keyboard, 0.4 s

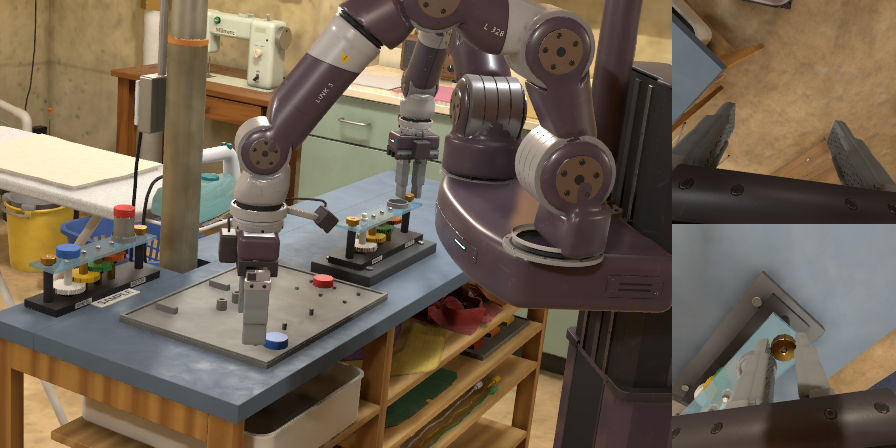R 199 588 2226, 0 100 -1, 93 0 38, 24. L -63 532 1323, 0 100 0, 13 0 -99, 94. Base. Camera 712, 2 29 96, 100 -8 0

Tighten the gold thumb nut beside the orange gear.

R> z11
